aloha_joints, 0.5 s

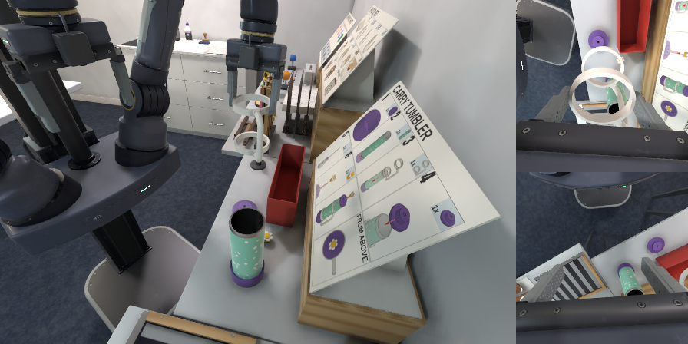R joints -45 13 4 89 -14 93 50, 317 -24 1211, 0 0 -100, 0 100 0, 110. L joints 6 12 14 83 -14 85 -66, 447 234 1169, 4 -15 -99, 97 25 0, 84. Torso joints 538. Base. Camera 744 -155 1388, -44 63 -64, 80 60 3
[0.098, 0.209, 0.253, 1.450, -0.251, 1.483, -1.156, 0.76, -0.787, 0.231, 0.063, 1.551, -0.243, 1.627, 0.869, 1.00, 0.538, 0.000, 0.000, 0.000]

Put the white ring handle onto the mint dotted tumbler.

[-0.051, 0.528, 0.375, 1.198, -0.362, 1.527, -1.191, 0.67, -0.788, 0.230, 0.064, 1.553, -0.243, 1.627, 0.870, 1.00, 0.538, 0.000, 0.000, 0.000]
